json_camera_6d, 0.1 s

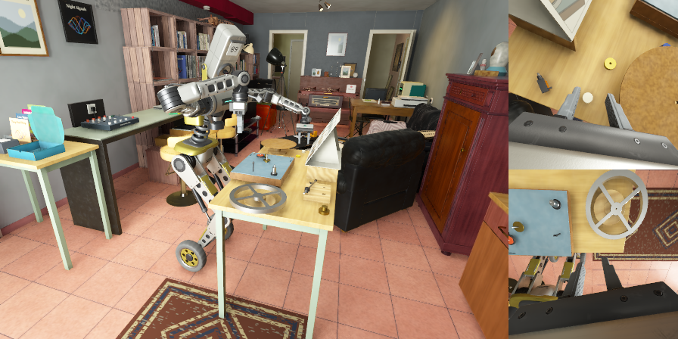R -59 -174 1190, -2 93 38, -7 37 -92, 31. L 330 -181 1840, -8 99 -12, -99 -7 9, 46. Base. Camera 581, 2 -93 -37
{"right": {"position": [-0.059, -0.174, 1.190], "rotation": [0.997, 0.048, -0.058, -0.072, 0.373, -0.925], "gripper": 0.031}, "left": {"position": [0.330, -0.181, 1.840], "rotation": [-0.083, -0.132, -0.988, -0.993, -0.073, 0.094], "gripper": 0.046}, "base": [0.000, 0.000, 0.000]}

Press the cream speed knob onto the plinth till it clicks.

{"right": {"position": [-0.059, -0.174, 1.190], "rotation": [0.997, 0.048, -0.058, -0.072, 0.374, -0.925], "gripper": 0.031}, "left": {"position": [0.334, -0.168, 1.848], "rotation": [-0.115, -0.142, -0.983, -0.988, -0.082, 0.127], "gripper": 0.046}, "base": [0.000, 0.000, 0.000]}
